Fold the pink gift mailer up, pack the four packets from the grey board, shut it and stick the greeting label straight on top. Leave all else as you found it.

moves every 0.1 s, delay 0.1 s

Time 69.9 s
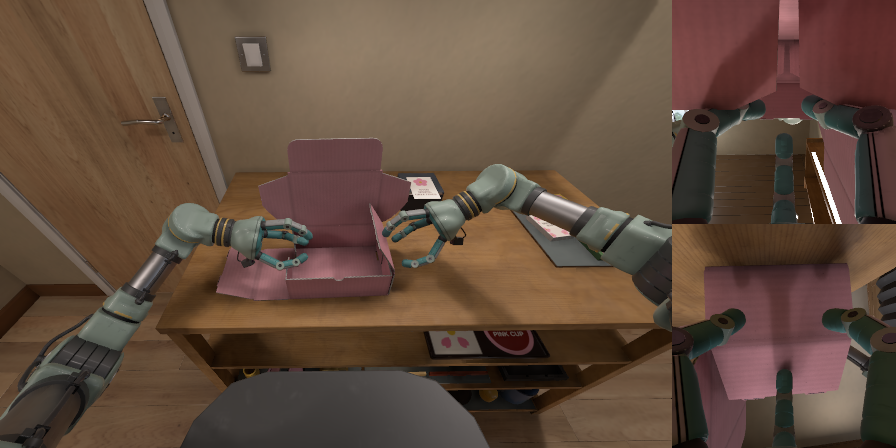C543 R531612355419557489480454413076t500454646i540523646m460523646e613571301 L479608352596527503484548586038t500527646i521485646m475486647e396614288 E499542

R486506498507501480500 Li516506500
R490505498507498477500 L499511500i517506500
R493505498508496476500 Li517505500
R496505497510495477500m500501500 Li517504501
R497505496513493478500 Li517503501
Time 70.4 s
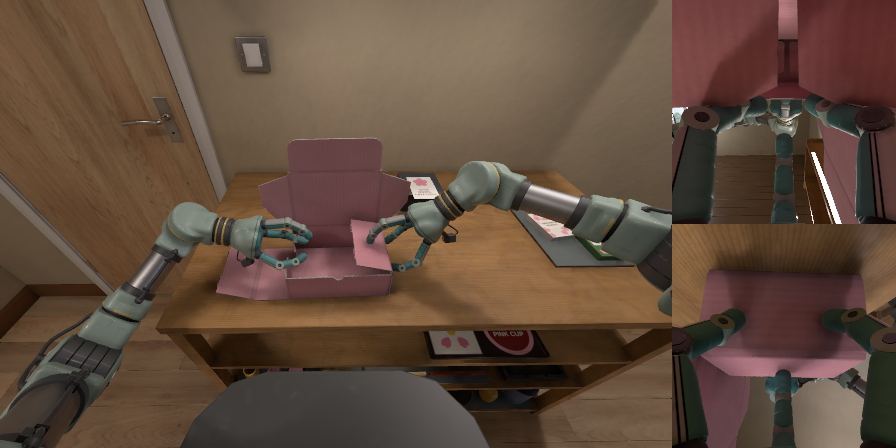C543 R526615355434575498469470410077t500454646i540523646m459523647e611564304 L479608352596527503484548586040t500530647i522488646m475486647e396613289 E499542

R499505496514492479500m502501500 Li518502501
R499504496514491479500 Lt500505501
R500503497513491479500m504501500 Li519501502
R500502498513491479500
R501502498512490479500m505501500 Lt500504500i519501502
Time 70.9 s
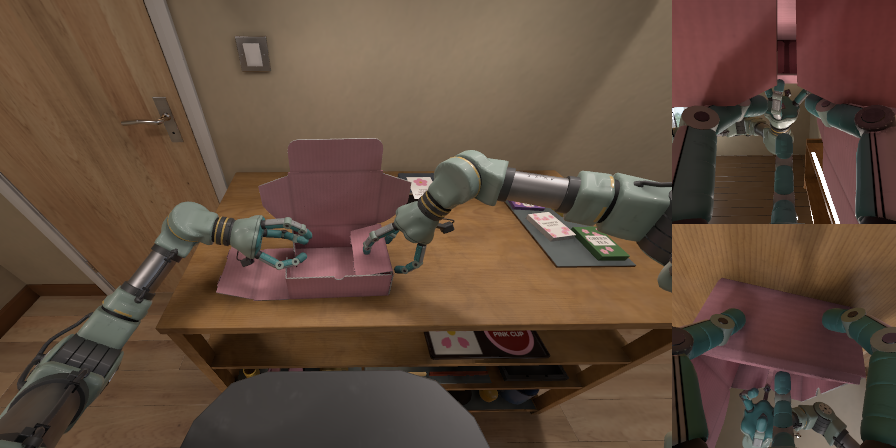C543 R526617354458590507474495404078t500454646i540523646m457523647e607555308 L479608352596527503484548586040t500530647i523488646m475486647e396613289 E499542

R502501498512489479500e479473512 Li519501501
R502500498511488479500m505500500 Li519501501
R503499498511488480500 Lt500504501
R503499499511486481500 Lt500504501i519500501
R504498499511484483500m504501499
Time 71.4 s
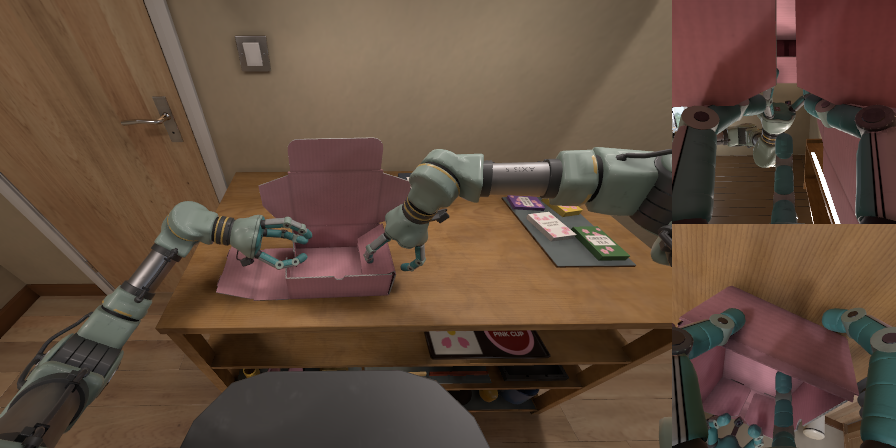C543 R528618353482597518489516402077t500453646i540523646m460523647e599544312 L479608352596527503484548586041t500529646i524487647m475486647e396613289 E499542

R505498499510482484500t500501500
R506497499509481485500m505502499 Lt500504501
R506498500506479487500t500501501 Li519500501
R506499501503478490500m506502500
R504499501501483494500m507502500
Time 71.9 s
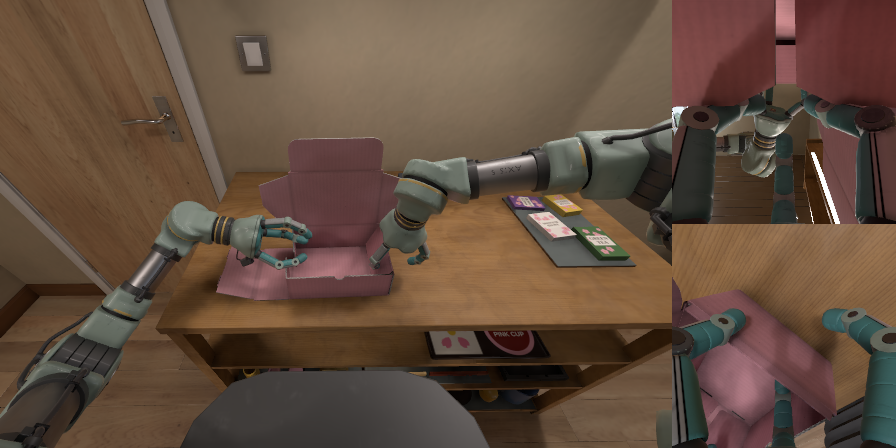C543 R530617353498596528517528406077t500454647i540523646m458522646e594537314 L479608352596527503484548586041t500529647i524487647m475486647e396613289 E499542

R503500500 Lt500504501i519500501
Rm512502500
R500501498499497499500m516504499
Rt500499499m517505499 Li519499501
Rm519505499 Lt500503501
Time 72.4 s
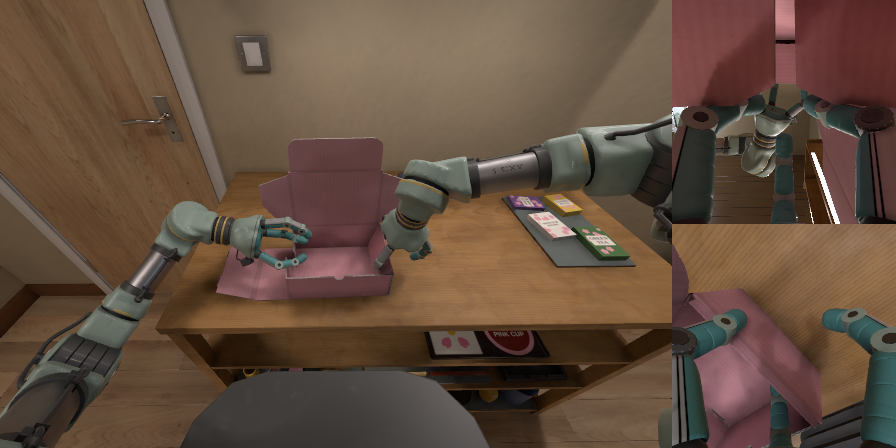C543 R531617354499596529530528409080t500455647i540523646m452520647e594536314 L479608352596527503484548586041t500529647i524486647m475486647e396613289 E499542

Rt500498499m520505498 Li519499500
Rm521506498
R500500498t500501500i499499500m513507499
Rt500505500i494496500m512502500
Rt500509499i489493498m515499499
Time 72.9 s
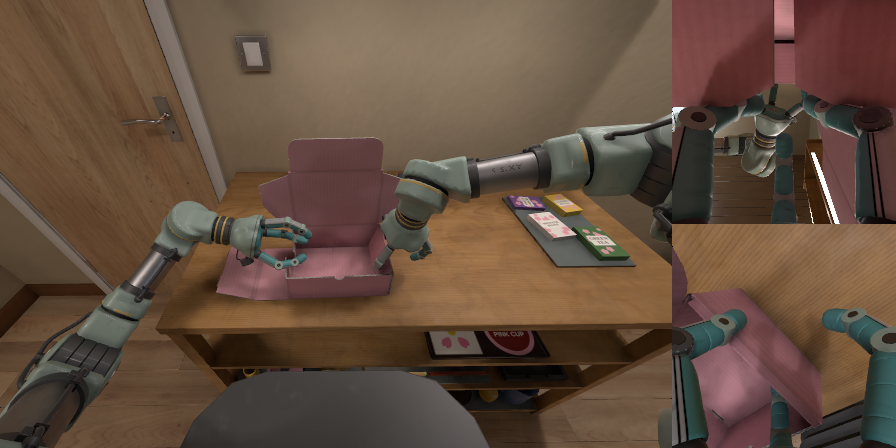C543 R531617354499596529530528409079t500455646i540523646m453520646e594536314 L479608352596527503484548586041t500528647i525484646m475486647e396613288 E499542

Rt500509499i488493498m517498499 Li518503501
Rt500505499i495497499m513500499 Lt500504500i518505501
Rt500499500i502501500m510502499 Li517506501
R501500498501499500500t500497501i506504502m508503500 Lt500503500
R500500498506503501500t500496501i506504501m507504500 Li517507501
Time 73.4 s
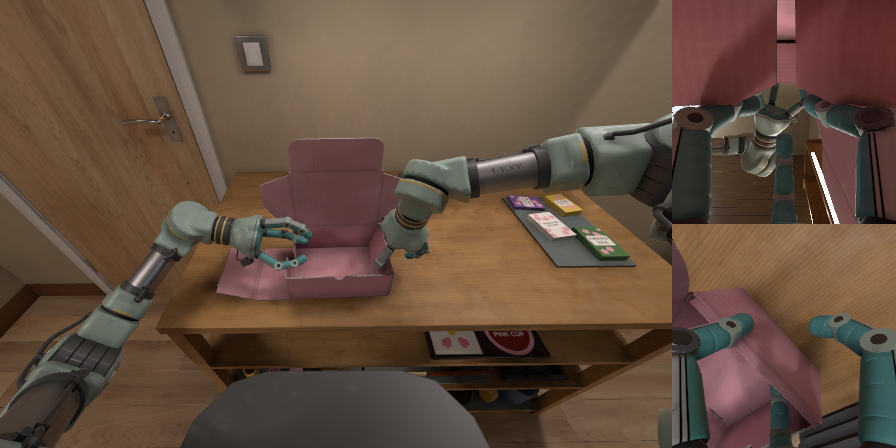C543 R531617354499596529531528409067t500461646i530517645m453520646e594536314 L479608352596527503484549586043t500529647i526482647m475486647e396613289 E499542

R500499498511506502500i505503501m507503500 Lt500501500i507505500m503501499
R499499498515508501500t500495500i505503500m506504500 Lt500495498i496507497m508504497
R500498499515508499500t500492500i507504500m504505500 Lt500491497i490509495m512507495
R500497500515507496500t500491500i508505500m502503500 Li492509496
R500497501514506493500m502503500 Lt500497500i498507499m504502499
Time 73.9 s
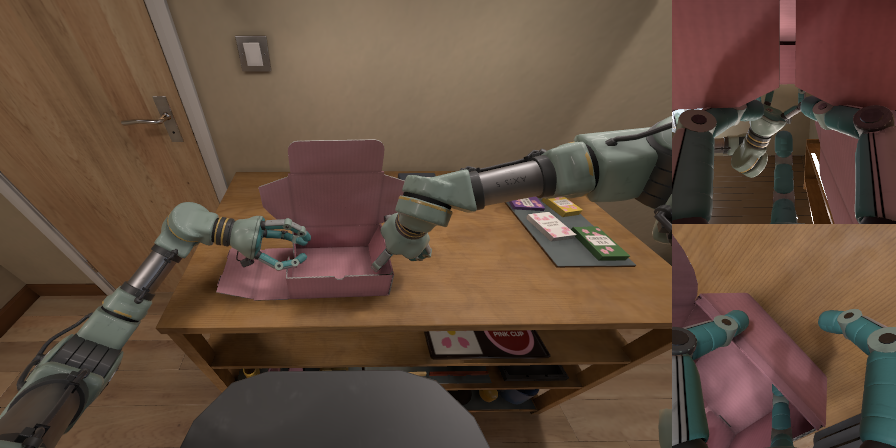C543 R531616354500591541524540411078t500456646i538522646m454522646e594536314 L479609352596527503484548586031t500524644i518483644m481489645e396613288 E499542

R500497501512505491500t500491500i508505500m499505500 Lt500503502i504505502m497499502
R500496501511505489500t500494500m499506501 Lt500505502i507503503m494497502
R501496501509504488500e463487511 Lt500506502i508502503m494497502
R500497502508503487500m502504501 Lt500506502i508502502m495497501
R500497502506498487500 Lt500506502i508502502
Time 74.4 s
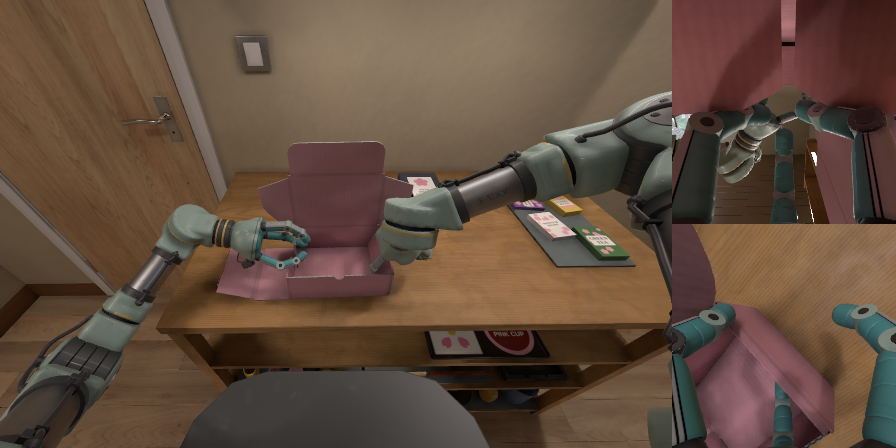C543 R531615355513583555523551417097t500445646i548528646m449528646e585533317 L479609352596526503484548586025t500520644i514486644m481489645e396614288 E499542

R500498502504495488500 Lt500506502i509501502m497498501
R501499501502494491500m506501501 Lt500506502
R502500501m507501501
Rm508501501
Rm510500501 Lt500506501i509501502
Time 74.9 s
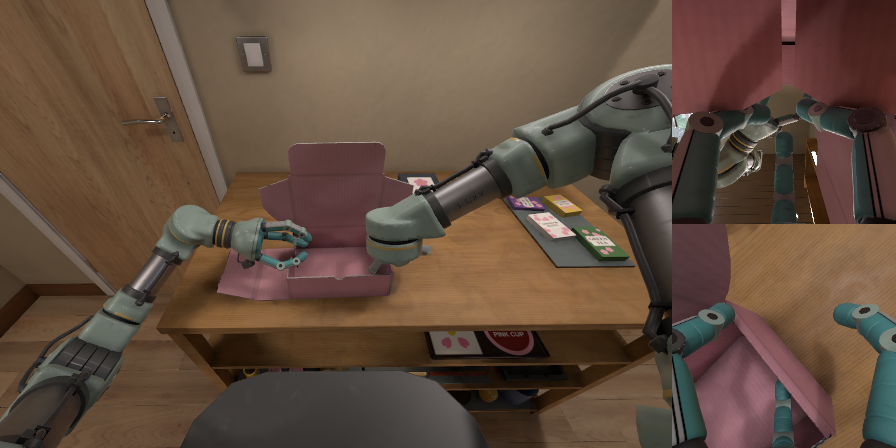C543 R531614355521577560533552421099t500444646i548528646m446529646e577529319 L479609352596526503484548586029t500521645i514485644m477487646e397614288 E499542

hold
Rm512500500 L501499500500500500500
Rm512500500
Rm512500500
Rm510500500
